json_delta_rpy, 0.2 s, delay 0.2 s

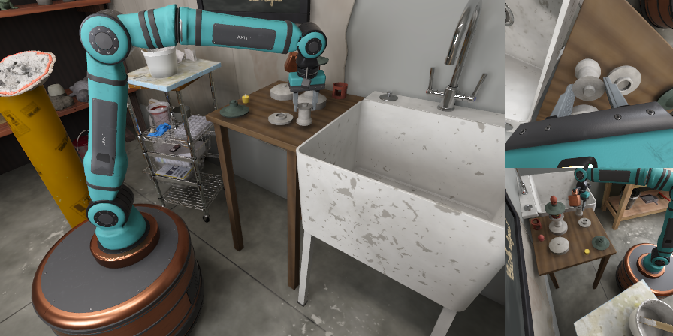R 698 -383 917, 11 13 -99, -77 64 0, 53. Camera -43 -983 1326, 52 64 -57, 74 -67 -7

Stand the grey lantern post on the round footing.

{"arm": {"position": {"x": 12.5, "y": 41.7, "z": 13.8}, "grip": 0.39}}
